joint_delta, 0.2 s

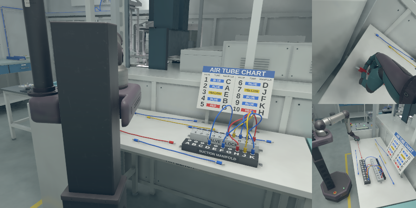R joints -12 84 19 80 60 -39 -33, 590 193 11, 3 7 -100, 93 -37 0, 0, tips 18 35 105, 19 57 107, 7 43 70, -10 40 62, -21 40 56. Torso joints 881. Base. Camera -658 -224 554, 95 8 -29, 9 -100 2

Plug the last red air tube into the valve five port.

R502479502517511500492499t503521486i505479485m500500497r500500497l501501499 B500500500
